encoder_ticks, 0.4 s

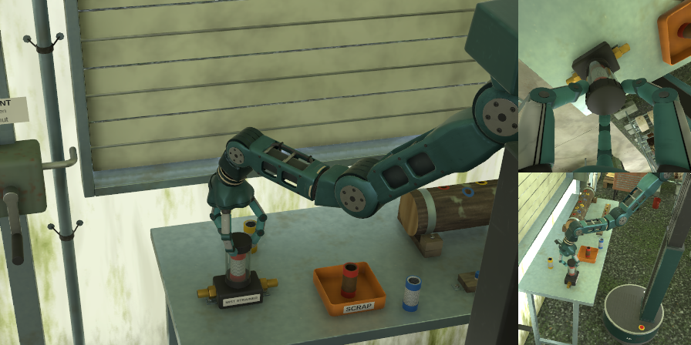R joints -41 38 57 -5 -67 -170, 476 342 153, -17 -11 -98, -83 -52 20, 51, tips 0 -33 153, 30 17 152, -29 17 153. Torso joints 837. Base. Camera -963 666 1254, 82 -21 -53, -23 -97 2
1579,2479,2702,1996,1281,113,51,0,-33,153,30,17,152,-29,17,153,837,0,0,2048

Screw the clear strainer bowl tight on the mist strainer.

1564,2499,2661,1798,1179,604,33,0,9,127,-19,-11,113,20,-11,112,837,0,0,2048
